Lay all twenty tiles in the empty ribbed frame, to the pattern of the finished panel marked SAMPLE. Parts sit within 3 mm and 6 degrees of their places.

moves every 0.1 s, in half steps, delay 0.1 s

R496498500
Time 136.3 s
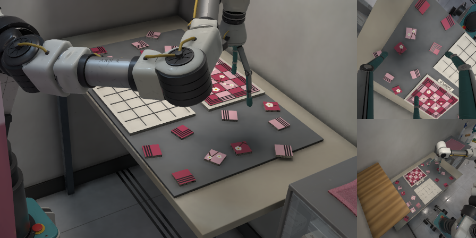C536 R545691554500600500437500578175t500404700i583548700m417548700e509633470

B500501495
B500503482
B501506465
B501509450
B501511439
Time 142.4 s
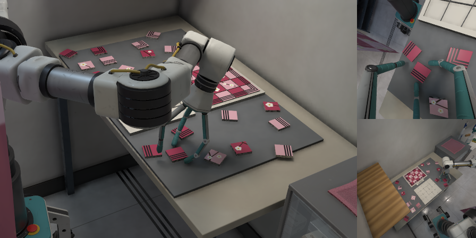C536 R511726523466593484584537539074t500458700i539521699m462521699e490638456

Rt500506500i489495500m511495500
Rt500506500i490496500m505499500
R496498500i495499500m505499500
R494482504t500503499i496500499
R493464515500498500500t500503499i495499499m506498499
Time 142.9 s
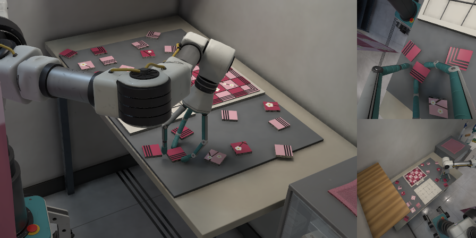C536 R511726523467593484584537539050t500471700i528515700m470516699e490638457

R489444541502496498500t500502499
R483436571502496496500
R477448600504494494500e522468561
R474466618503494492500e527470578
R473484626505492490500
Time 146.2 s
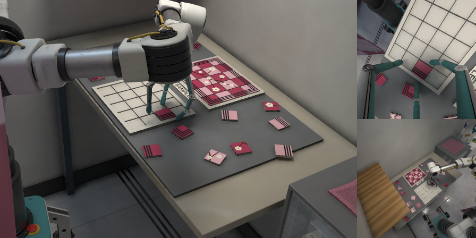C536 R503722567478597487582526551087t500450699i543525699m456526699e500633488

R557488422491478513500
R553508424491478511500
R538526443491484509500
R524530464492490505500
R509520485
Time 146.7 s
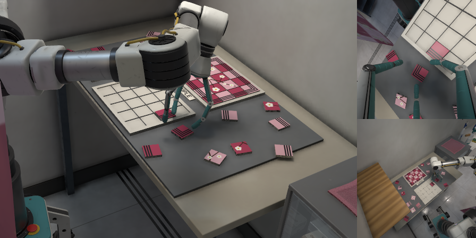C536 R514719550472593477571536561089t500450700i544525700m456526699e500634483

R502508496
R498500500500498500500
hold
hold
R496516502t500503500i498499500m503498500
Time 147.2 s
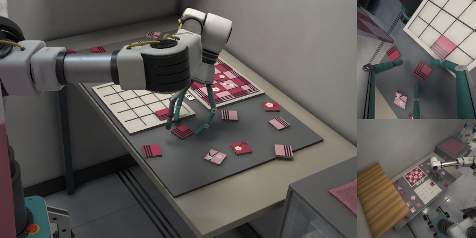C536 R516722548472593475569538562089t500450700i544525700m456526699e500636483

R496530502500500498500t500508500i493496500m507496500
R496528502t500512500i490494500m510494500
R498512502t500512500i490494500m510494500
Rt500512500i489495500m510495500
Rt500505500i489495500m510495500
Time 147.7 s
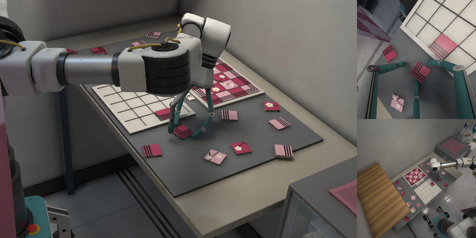C536 R516726549473593475569537562067t500462700i537520699m466519699e500638484

Rt500505500i490496500m504498500
R494498500t500504500i495499500m504498500
R490482501500502500500t500504499i495499499m504498499
R482464501t500503499i495499499m505498499e496480494
R454442507504508496500e489464479
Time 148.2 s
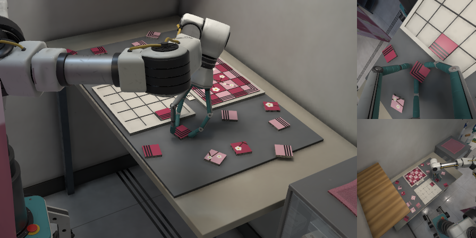C536 R515726548472593475569537562050t500472699i529515700m471516699e500638483

R423434513506512494500
R391448520505518492500
R375472521505520492500
R375498523505520492500e490488475
R387512520508518493500e493494480
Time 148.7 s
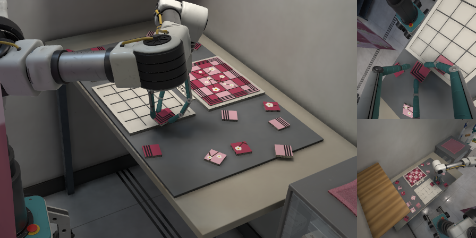C536 R498715552475595481577531556049t500474699i529515699m471515699e497630477

R417522516506514496500e497502492
R447528510504508498500e502512494
R472520506e502510498
R486510503500502500500
hold
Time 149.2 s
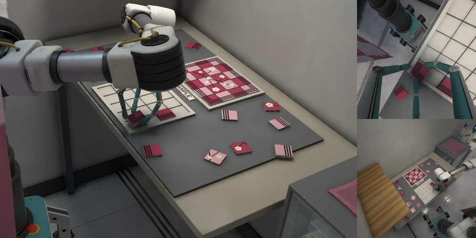C536 R481720555478597487583526550049t500474699i529515699m471515699e497630475

hold
hold
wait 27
R498498500
R498502500500498500500
R498506502500496500500
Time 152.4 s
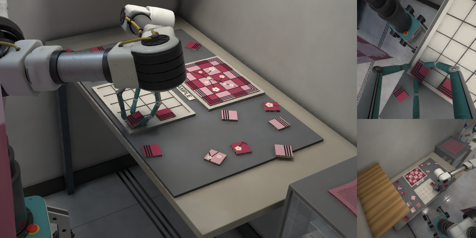C536 R481720555478597487583526549049t500474699i529515699m471515699e497630475

R498512502
R498514502
R498512500
R498506500
hold
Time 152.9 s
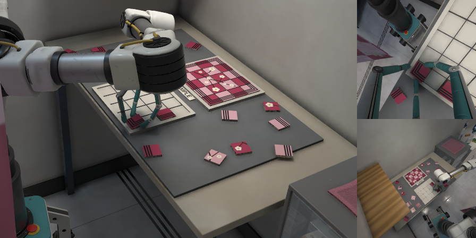C536 R481724555478597486582526550049t500474699i529515699m471515699e497631476

hold
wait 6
R496498500t500497500i498500499m503500499
Rt500488501i505504500m495504500
R494496500t500480501i512509500m488508500
R496492498t500481500i514509500m486509500
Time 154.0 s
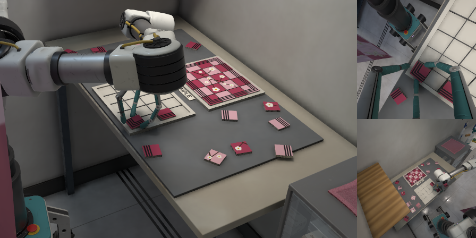C536 R481724555478597486582526550051t500471699i529516699m471516699e497631476

R501480492500502500500t500489500m489507500
R509468479498506502500m495503500
R521462454496514504500m499501500
R531466430496522506500
R542478411495528510500e464508408
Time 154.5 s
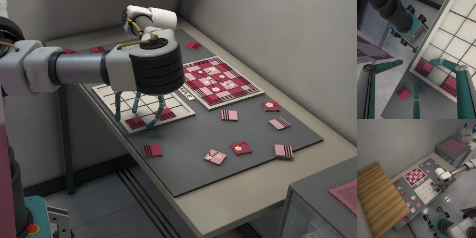C536 R482719551476596486584527547089t500450700i544525699m456526699e495630471

R545492403495530510500e459514407
R544506407495530510500
R538518417495526508500
R528526440496518506500
R515528463498510504500
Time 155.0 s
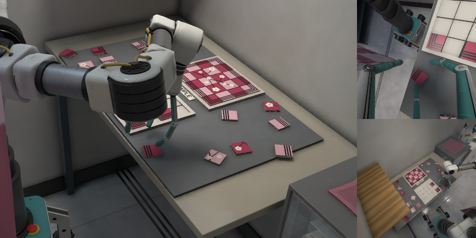C536 R491718531466594490590535527089t500450700i544525699m456526699e487634452

R505518484
R500508496498502500500
hold
hold
hold
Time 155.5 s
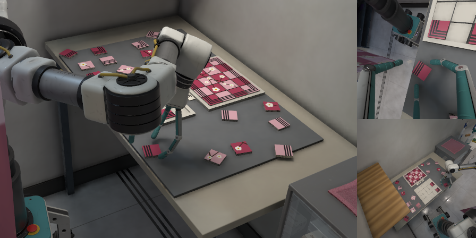C536 R493722526464593491590538522089t500450700i544525699m456526699e485636449

R498514502t500503500i497499500m502498500
R496528502502500500500t500508500i493496500m507495500
R496526502t500512500i490494501m510494501
R498512502t500512500i490494501m510494501
Rt500512500i489495500m511495500
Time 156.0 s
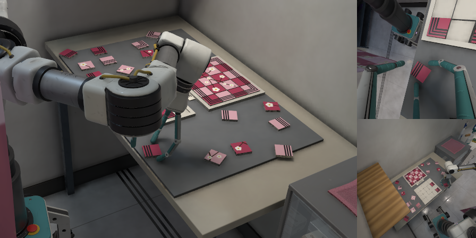C536 R494726526464593491590537522074t500458700i538521699m461521699e486638449

Rt500505500i489495500m511496500
Rt500506500i495498500m510496500
R494498500t500504500i495498500m505499500
R492484505t500503499i495498499m504500499
R489464515500498500500t500502499i493497499m505499499e500480506
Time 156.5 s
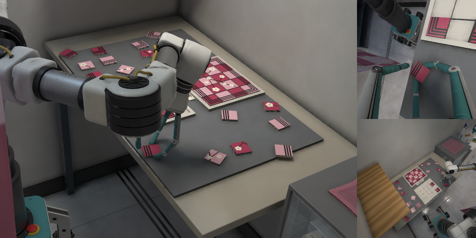C536 R494726526464593492590537522051t500470700i529515700m470515700e486638449

R479444540500494498500i494498498
R465436567500488496500
R450450592502484494500
R443466606502482494500
R438484615503482492500e539474596
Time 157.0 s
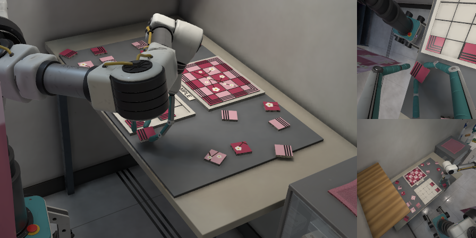C536 R488716536467594490590535528048t500473699i527514699m470515700e489632457

R436494617503482492500e536472608
R436500617504482494500
R438502617504482494500
R443510608504482494500
R451518596504484494500
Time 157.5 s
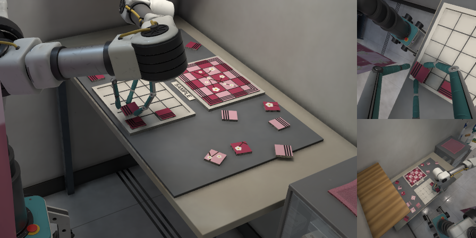C536 R475715562474596487586529541048t500473699i527514699m470515700e497626482

R461524569504488496500e511508571
R473526544504494498500e507510542
R487518521
hold
hold
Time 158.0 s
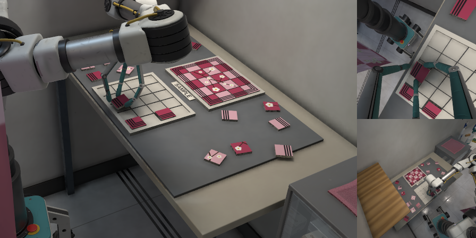C536 R468720576478597486583526549048t500473699i527514699m470515700e500627499

hold
hold
hold
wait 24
R496502502498502498500
R494508504496504496500
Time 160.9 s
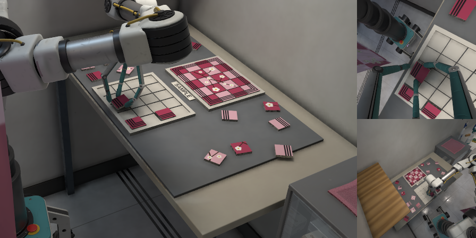C536 R468720577478597487583526549048t500473699i527514699m470515700e500627499

R494514504
R496516504
R496514502
R496510500
R496504500
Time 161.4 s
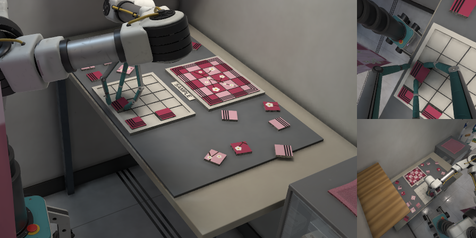C536 R467723577479597485585526547048t500473699i527514699m470515700e500628502

hold
hold
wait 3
R496500500
hold
hold
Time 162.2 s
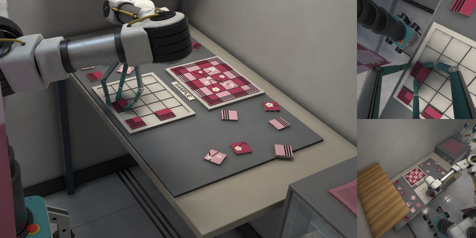C536 R467724577479597486585525547049t500473699i528514699m470516700e500628502

hold
hold
hold
hold
hold
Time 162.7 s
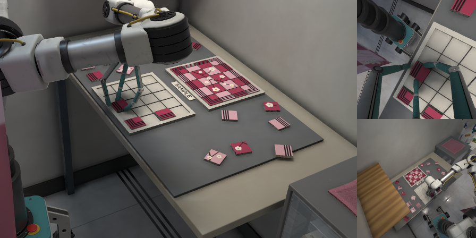C536 R467724577479597486585525547049t500473699i528514699m470516700e501629502

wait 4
R496498500
Rt500495500i499501500m502501499
R496496500t500485501i508506501m493505500
R496490502t500479501i515510501m487509500
R499476516498506502500t500484500i514509500m487508500
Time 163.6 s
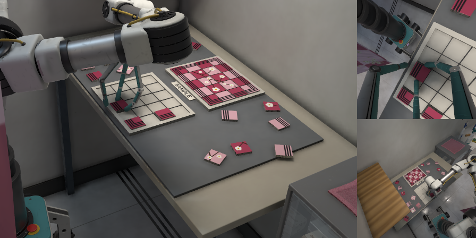C536 R467724577479597486585525547057t500466699i530516699m469517699e501629502

R500464534498512504500
R507462570496526506500
R509466600497538508500t500499500e495494569
R513476627497548512500e494504585
R514486639499554512500
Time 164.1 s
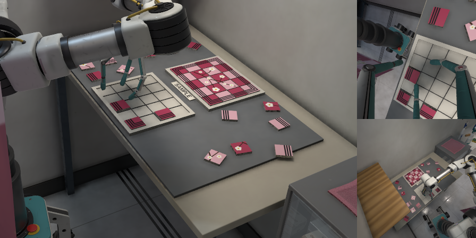C536 R468718588473596487589529534088t500450699i543525699m456525699e500627509

R516496641499556514500
R516498641501556514500
R516498641503556514500e486530581
R516498639503556512500e481528579
R516498639505556512500e479528574
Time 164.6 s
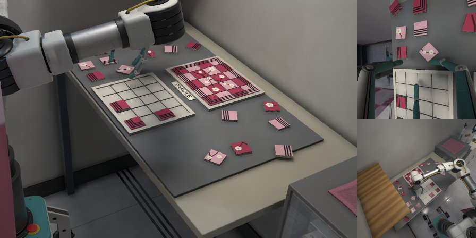C536 R471716624459591502591541490088t500450699i544525699m456525699e497632530

R516498639507556512500e477528572
R516498637509558511500e475526570
R515498635509558511500e473528568
R515500635509556509500e467526568
R513502633511556509500e465524571
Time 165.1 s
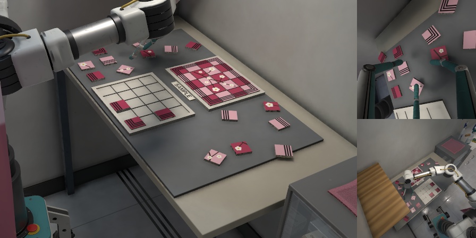C536 R475716657456586525573551455088t500450699i544525699m456525699e491637547

R511510626511552507500
R510516610510546505500
R508526580508534503500
R504528552506524502500
R502518526
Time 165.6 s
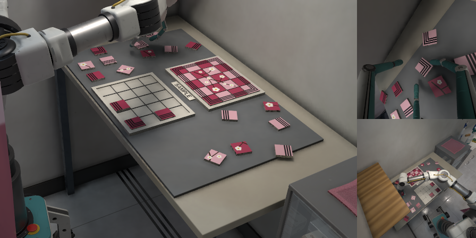C536 R478719682463582545551558436088t500450699i544525699m456525699e483643561

hold
R498502502
R498500500502500500500
hold
hold
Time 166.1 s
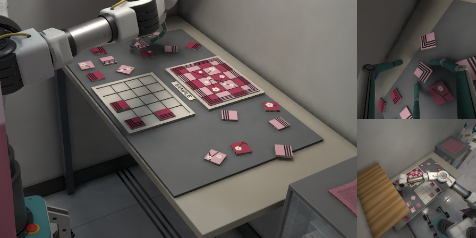C536 R479721685465581547549559435088t500450699i544525699m456525699e482645563

hold
hold
R498498498
hold
hold
R498498498
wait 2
R498516498t500506500i495497500m505497500
R496530498t500511500i490494500m510494500
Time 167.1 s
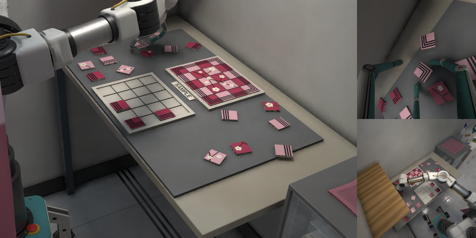C536 R479721685465581547549559435088t500450699i544525699m456525699e483645562

R496530498t500512500i490494500m511494500
Rt500512500i490494500m510494500
R496504500t500512500i489495500m511495500
Rt500501500i497500500m503500500
Rt500504499i494498499m506498499
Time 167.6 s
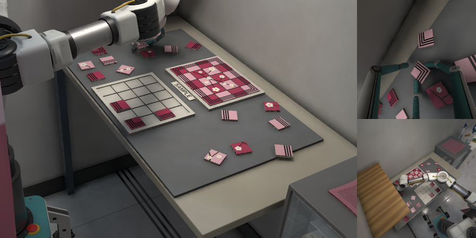C536 R479726685465581547549559435052t500470699i529515699m471515699e483647562

R496496498
R498480494498496500500t500505499i494498499m506498499
R501460482498488500500e500484498
R507442453498468498500e505484492
R514436419498444496500e509488487
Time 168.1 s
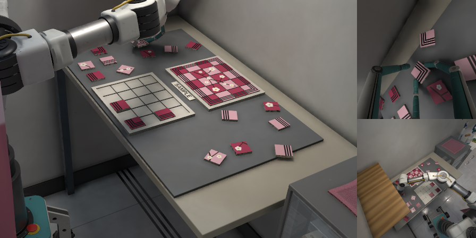C536 R479722683463581545552558437049t500473698i529515699m471515699e483646562

R520450390496424494500e505502492
R521470374496414494500e502510498
R519488366496408494500e500514502
R519494362496406494500e500510500
R518498360497404492500e508502493
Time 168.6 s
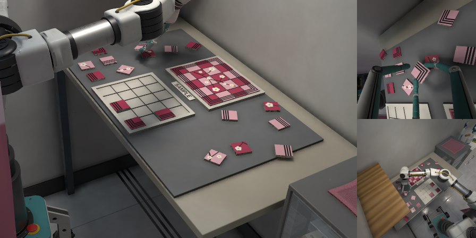C536 R482714655448584515581554477049t500473698i529515699m471515699e486644558

R519500362497406492500
R517508371499412492500
R516516385500420494500
R510526413500440496500
R504528444498460498500
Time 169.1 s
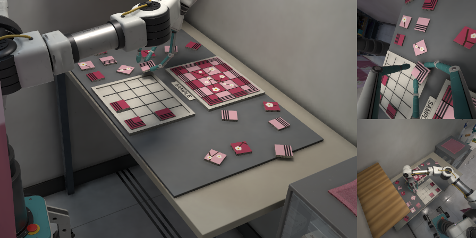C536 R487716624455587481580549535049t500473698i529515699m471515699e490644551

R500520472498480498500
hold
hold
hold
R498498500
hold
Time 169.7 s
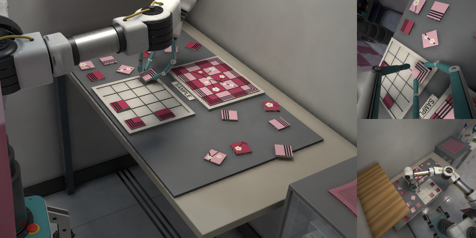C536 R488720618458587475575548544049t500473698i529515699m471515699e492646548

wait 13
R496504500e496498504
R494510502
R494514502502500500500
R494514502
R496510498
